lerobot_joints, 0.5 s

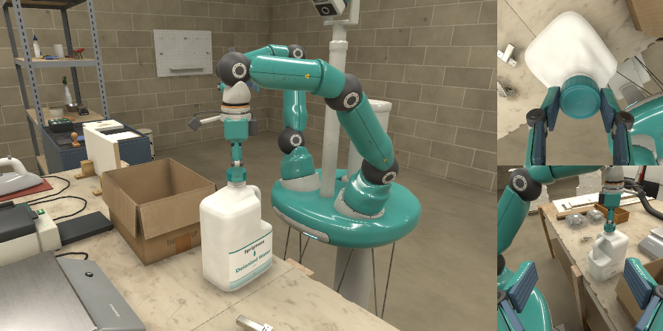R joints 22 -20 119 60 85 77, 327 -162 424, 33 92 -20, 94 -34 -3, 96. L joints -19 39 52 -19 96 165, 555 130 278, 0 0 -100, -55 -83 0, 46. Torso joints 580. Camera 986 749 559, -57 -75 -33, -80 60 0
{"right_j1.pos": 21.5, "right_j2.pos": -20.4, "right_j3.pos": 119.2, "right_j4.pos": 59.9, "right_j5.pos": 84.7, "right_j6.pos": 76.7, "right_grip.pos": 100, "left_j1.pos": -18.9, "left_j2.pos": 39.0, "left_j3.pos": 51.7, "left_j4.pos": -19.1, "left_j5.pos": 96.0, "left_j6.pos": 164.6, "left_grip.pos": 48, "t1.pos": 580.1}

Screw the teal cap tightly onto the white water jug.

{"right_j1.pos": 21.4, "right_j2.pos": -20.4, "right_j3.pos": 119.1, "right_j4.pos": 59.9, "right_j5.pos": 84.6, "right_j6.pos": 76.8, "right_grip.pos": 100, "left_j1.pos": -18.4, "left_j2.pos": 38.5, "left_j3.pos": 55.0, "left_j4.pos": -18.9, "left_j5.pos": 93.1, "left_j6.pos": 147.9, "left_grip.pos": 38, "t1.pos": 579.9}
